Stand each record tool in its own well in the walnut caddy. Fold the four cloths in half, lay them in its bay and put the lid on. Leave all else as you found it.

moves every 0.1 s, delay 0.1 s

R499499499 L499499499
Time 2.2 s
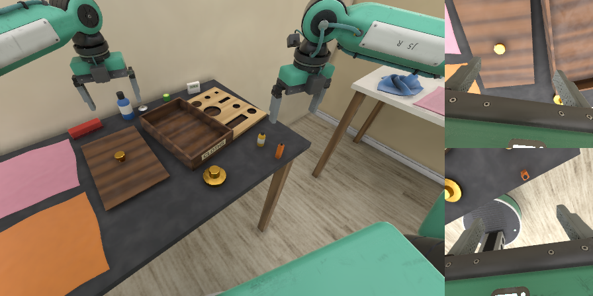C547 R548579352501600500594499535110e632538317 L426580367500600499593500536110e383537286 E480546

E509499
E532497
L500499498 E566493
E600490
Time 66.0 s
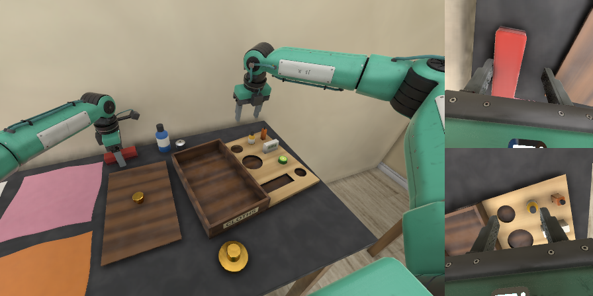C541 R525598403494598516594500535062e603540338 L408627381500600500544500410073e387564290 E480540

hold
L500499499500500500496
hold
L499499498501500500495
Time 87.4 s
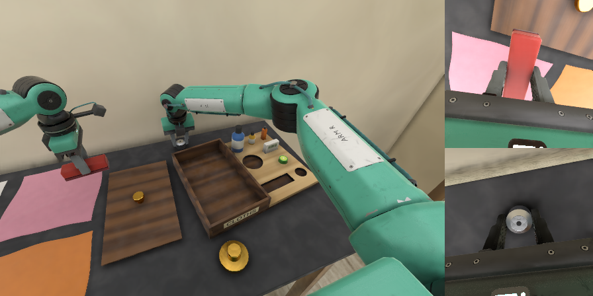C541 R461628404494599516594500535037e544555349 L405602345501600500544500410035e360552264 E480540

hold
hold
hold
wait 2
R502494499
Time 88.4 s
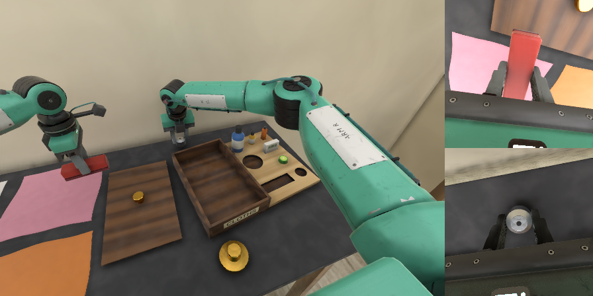C541 R462623403494599516594500534037e545553349 L405602345501600500544500410035e360552264 E480540

R505459494
R511463490e511479499
R518470485e521480499
R527480479
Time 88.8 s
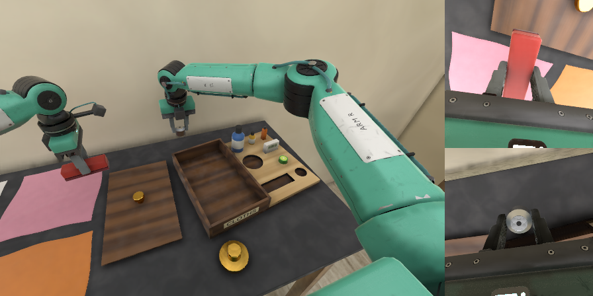C541 R465608400494598516594500534037e549545348 L405603345501600500544500410035e360552264 E480540

R534488475
R538495472
R539497470
R540498469500499500500
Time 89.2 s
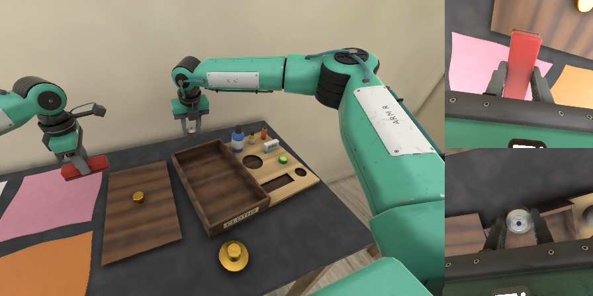C541 R476604392494598517594500534037e566539348 L405603345501600500544500410035e360552264 E480540

R540498469
R541499470e541497490
R542499473e541497488
R543500477e542500486
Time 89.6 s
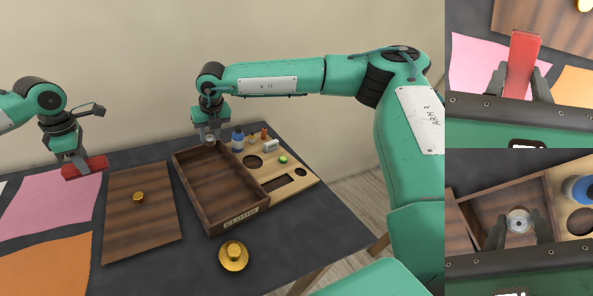C541 R494603378493598517594500535037e585537344 L405602345501600500544500410035e360552264 E480540

R545501482499499499500
R547502486
R548501490
R549501492
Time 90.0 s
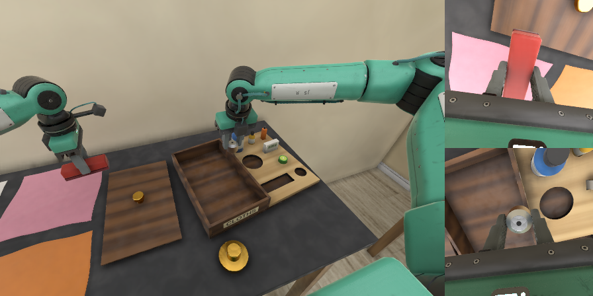C541 R513604371494598516593500536037e603538337 L405602345501600500544500410035e360552264 E480540

R549502493500499500500
R549502493e540509473
R549502493
R548502493
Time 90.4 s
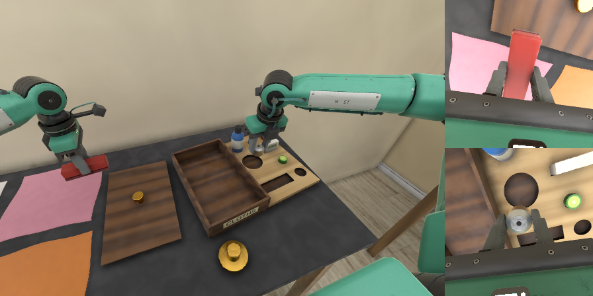C541 R531605369493598516593501537037e621542327 L405602345501600500544500410035e360552264 E480540

R549502493500499499500
R549501492
R547501492
R543503493501499500500
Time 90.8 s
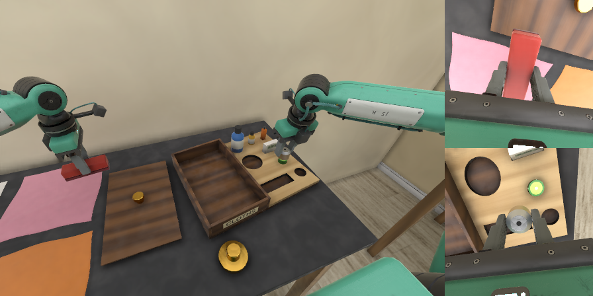C541 R554606365493599516592500538037e637549313 L405603345501600500544500410035e360552264 E480540

R538506494
R528512496
R516517497
R507520498
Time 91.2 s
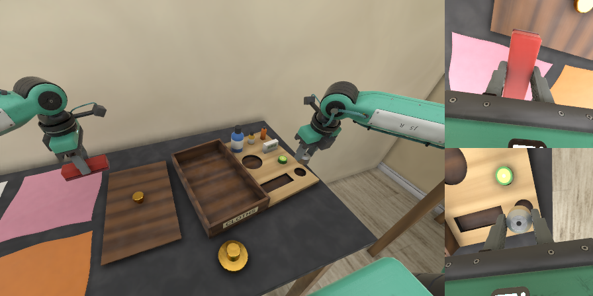C541 R568610364493598516592501539037e646555300 L405603345500600500544500410035e360552264 E480540

R502520499
R500518499
R499514499
R499509498
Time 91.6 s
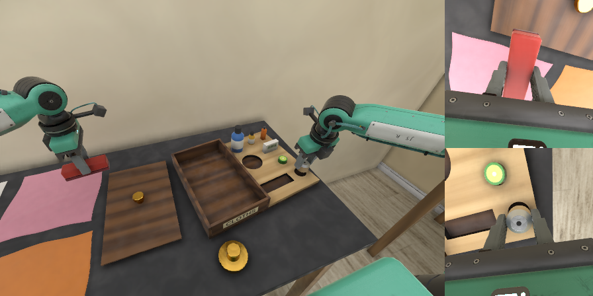C541 R569619363493598516592500539037e647557298 L405603345500600500544500410035e360552264 E480540

R500505499
R500502499
hold
hold
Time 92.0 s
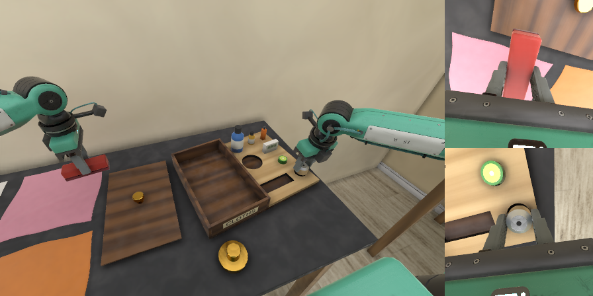C541 R569622363493598516592500539037e647557299 L405603345500600500544500410035e360552264 E480540

hold
hold
hold
R498498499
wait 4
R499500499
R499501499
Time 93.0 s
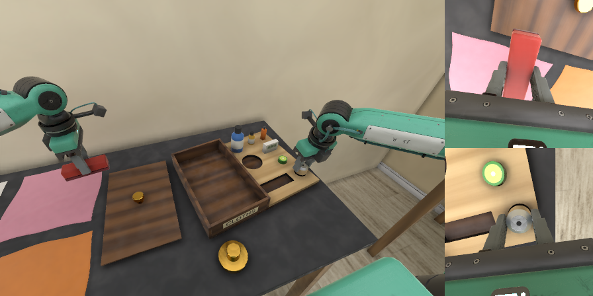C541 R569621364493598516592500539037e646557299 L405603345500600500544500410035e360552264 E480540

R499501499
hold
hold
hold
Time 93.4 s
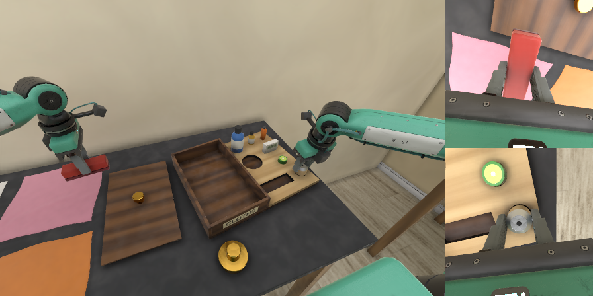C541 R569622364493598516592500539037e646557299 L405603345500600500544500410035e360552264 E480540

R500499499
R500499500
R500500500
R500501499
R500502499
R500503499
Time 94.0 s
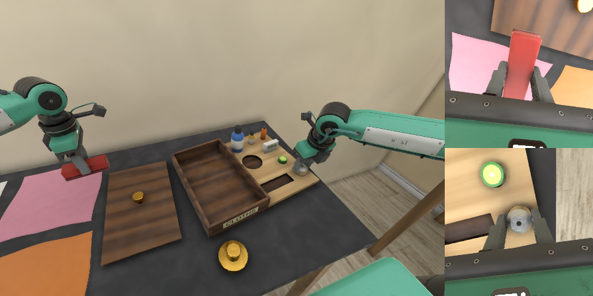C541 R569623364493598516592500539037e646557299 L405603345501600500544500410035e360552264 E480540

R500503499
R499502499
R499501499
hold
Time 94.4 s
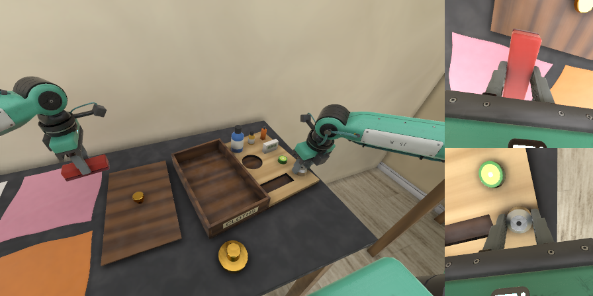C541 R569625364493598516592500539037e646557299 L405603345500600500544500410035e360552264 E480540

R500500499
hold
hold
hold
R500499498500500500513
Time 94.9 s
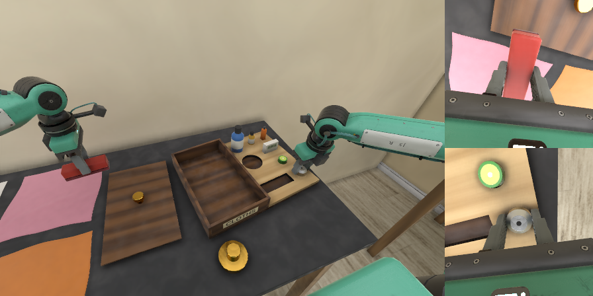C541 R569625364493598516592500539037e646557300 L405603345500600500544500410035e360552264 E480540

hold
hold
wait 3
R499494499
R499489499
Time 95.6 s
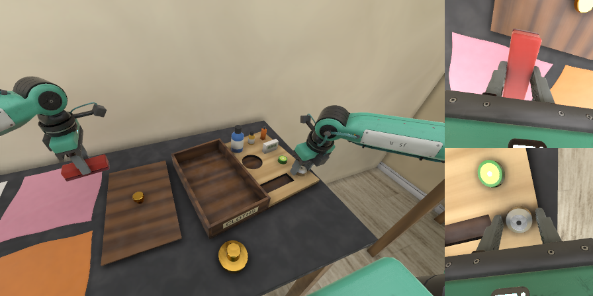C541 R569625364493598516592500539050e646558299 L405603345501600500544500410035e360552264 E480540

R500480499
R500473498500500500503
R497466496
R493465492e497492503
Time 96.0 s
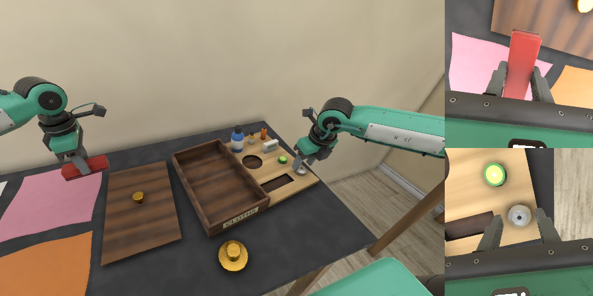C541 R569618364493598516592500539050e647557299 L405603345501600500544500410035e360552264 E480540

R484474481498499499500e494490508
R475486471496499498500
R469495464495499497500
R466498462495498497500
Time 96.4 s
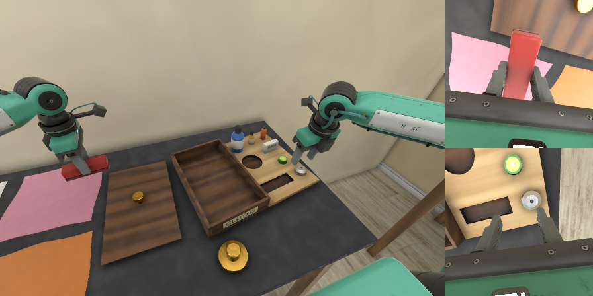C541 R563608357494599513592500539053e645554301 L405603345500600500544500410035e360552264 E480540

R466499460495498498500
R466498461495499498500e481485525
R466499461495499498500e475482528
R466499461495498498500
